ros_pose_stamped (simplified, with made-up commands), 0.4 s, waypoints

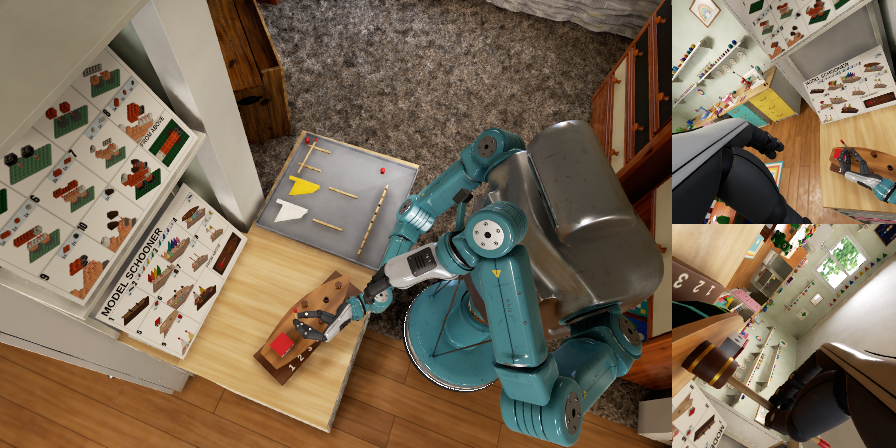R 644 -23 180, 89 -45 2, 45 88 15, 4, tips 15 34 125, 21 51 126, 4 55 125. L 448 71 571, 0 0 -100, -100 0 0, 96, tips 15 12 123, 21 -106 124, 4 -106 125. Base. Camera 622 282 1273, -12 -45 -88, -97 26 0
right_pose: {position: {x: 0.6438, y: -0.0225, z: 0.1800}, orientation: {x: 0.213, y: 0.666, z: -0.116, w: 0.706}}
right_gripper: {position: 0.0039}
right_thumb: {thumb_x: 0.0147, thumb_y: 0.0339, thumb_z: 0.1245}
right_index: {index_x: 0.0207, index_y: 0.0509, index_z: 0.1257}
right_middle: {middle_x: 0.0038, middle_y: 0.0547, middle_z: 0.1251}
left_pose: {position: {x: 0.4483, y: 0.0706, z: 0.5706}, orientation: {x: 0.707, y: -0.707, z: -0.001, w: 0.002}}
left_gripper: {position: 0.0960}
left_thumb: {thumb_x: 0.0152, thumb_y: 0.0120, thumb_z: 0.1231}
left_index: {index_x: 0.0212, index_y: -0.1057, index_z: 0.1242}
left_middle: {middle_x: 0.0041, middle_y: -0.1062, middle_z: 0.1253}
base: {forward: 0.0000, left: 0.0000, turn_left: 0.000}

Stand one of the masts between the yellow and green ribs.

right_pose: {position: {x: 0.6442, y: -0.0239, z: 0.1766}, orientation: {x: 0.211, y: 0.666, z: -0.117, w: 0.706}}
right_gripper: {position: 0.0000}
right_thumb: {thumb_x: 0.0174, thumb_y: 0.0448, thumb_z: 0.1215}
right_index: {index_x: 0.0209, index_y: 0.0473, index_z: 0.1237}
right_middle: {middle_x: 0.0039, middle_y: 0.0531, middle_z: 0.1245}
